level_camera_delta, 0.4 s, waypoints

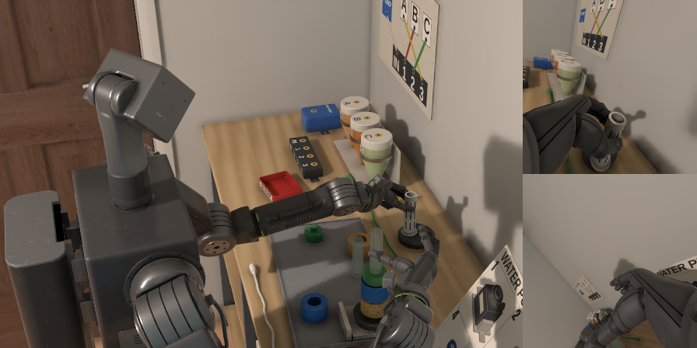R 196 850 1134, -39 -1 92, 91 -15 39, 81, tips 13 -10 103, 18 89 104, 3 90 105, -11 90 102, -24 88 86. L 294 1067 1567, 84 53 -9, -11 0 -99, 21, tips 13 -24 104, 20 -56 105, 6 -58 105, -9 -35 48, -18 -35 43. Camera 2014, -3 52 85, 100 5 0

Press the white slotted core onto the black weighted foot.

R500500500500500500500 L523513541500503500485t501488497i499506499m500507498r500500500l500500500
